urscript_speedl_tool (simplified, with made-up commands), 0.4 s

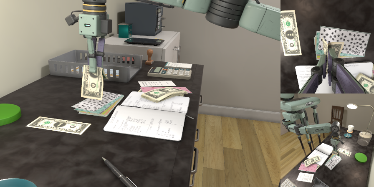R -126 204 814, -3 100 1, 30 0 95, 1. Camera 336, 1 33 95, 100 -3 0

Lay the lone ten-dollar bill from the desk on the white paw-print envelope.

speedl(in_tool([0.039, 0.037, 0.021, 0.00, 0.01, 0.28]), a=5)
rq_move(255)
